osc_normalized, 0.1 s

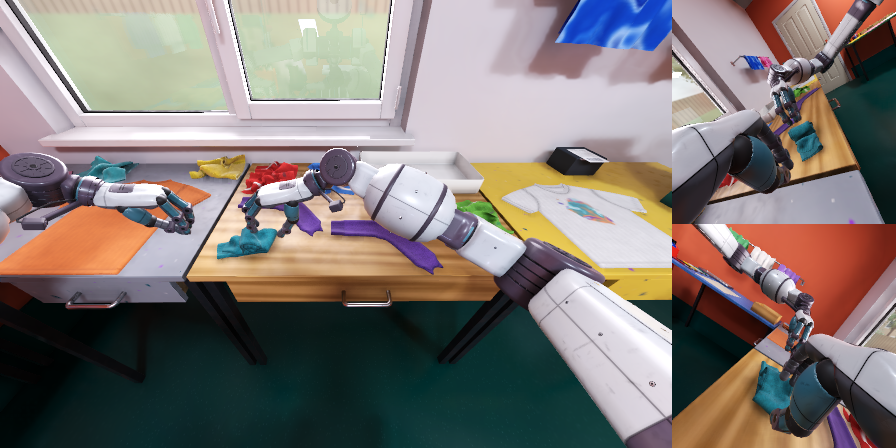R 700 181 816, -3 39 -92, -4 92 39, 49, tips 21 23 153, 30 93 154, 6 93 154. L 691 401 826, 12 -34 -93, -29 88 -36, 0, tips 19 -52 152, 31 -65 155, 6 -65 154. Base. Head 0 42. Camera 265 0 1224, 74 0 -67, 0 -100 0

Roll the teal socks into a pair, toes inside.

[0.000, -0.001, -0.032, -0.005, 0.001, 0.000, 0.17, 0.000, 0.000, 0.000, 0.000, 0.000, 0.000, 0.000, 0.000, 0.000, 0.000, 0.000, 0.000, 0.000, 0.000, 0.000, 1.00, 0.000, 0.000, 0.000, 0.000, 0.000, 0.000, 0.000, 0.000, 0.000, 0.000, 0.000, 0.000, 0.000, 0.000]
